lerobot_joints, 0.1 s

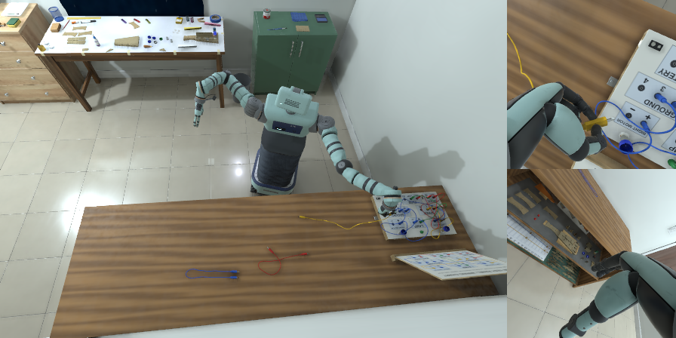R joints -62 56 99 122 132 -89 15, 244 -551 192, -1 -15 -99, 100 -1 -1, 81, tips 13 -10 103, 18 89 104, 3 90 105. L joints 99 39 68 43 78 119 -3, 596 634 153, 6 81 -59, -11 59 80, 3, tips 14 -26 91, 16 -44 93, 6 -38 52. Torso joints 118. Base. Camera 1213 -57 1389, -50 -6 -86, -21 98 5
{"right_j1.pos": -61.6, "right_j2.pos": 55.9, "right_j3.pos": 98.8, "right_j4.pos": 121.8, "right_j5.pos": 132.0, "right_j6.pos": -88.8, "right_j7.pos": 14.7, "right_grip.pos": 100, "right_thumb_x.pos": 12.6, "right_thumb_y.pos": -10.4, "right_thumb_z.pos": 103.3, "right_index_x.pos": 17.8, "right_index_y.pos": 89.0, "right_index_z.pos": 104.3, "right_middle_x.pos": 3.4, "right_middle_y.pos": 89.6, "right_middle_z.pos": 105.3, "left_j1.pos": 98.8, "left_j2.pos": 39.3, "left_j3.pos": 68.4, "left_j4.pos": 42.7, "left_j5.pos": 78.4, "left_j6.pos": 118.9, "left_j7.pos": -2.8, "left_grip.pos": 3, "left_thumb_x.pos": 14.0, "left_thumb_y.pos": -25.8, "left_thumb_z.pos": 91.2, "left_index_x.pos": 15.8, "left_index_y.pos": -44.0, "left_index_z.pos": 93.0, "left_middle_x.pos": 5.6, "left_middle_y.pos": -38.0, "left_middle_z.pos": 52.2, "t1.pos": 118.2, "forward.pos": 0.0, "left.pos": 0.0, "turn_left.pos": 0.0}

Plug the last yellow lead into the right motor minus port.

{"right_j1.pos": -61.6, "right_j2.pos": 55.9, "right_j3.pos": 98.8, "right_j4.pos": 121.9, "right_j5.pos": 132.0, "right_j6.pos": -88.8, "right_j7.pos": 14.7, "right_grip.pos": 100, "right_thumb_x.pos": 12.6, "right_thumb_y.pos": -10.4, "right_thumb_z.pos": 103.3, "right_index_x.pos": 17.8, "right_index_y.pos": 89.0, "right_index_z.pos": 104.3, "right_middle_x.pos": 3.4, "right_middle_y.pos": 89.6, "right_middle_z.pos": 105.3, "left_j1.pos": 97.5, "left_j2.pos": 39.7, "left_j3.pos": 70.7, "left_j4.pos": 46.8, "left_j5.pos": 86.7, "left_j6.pos": 112.2, "left_j7.pos": 7.6, "left_grip.pos": 0, "left_thumb_x.pos": 17.9, "left_thumb_y.pos": -44.8, "left_thumb_z.pos": 80.2, "left_index_x.pos": 19.9, "left_index_y.pos": -26.0, "left_index_z.pos": 79.0, "left_middle_x.pos": 5.5, "left_middle_y.pos": -38.1, "left_middle_z.pos": 52.2, "t1.pos": 118.2, "forward.pos": -0.1, "left.pos": 0.2, "turn_left.pos": 0.0}
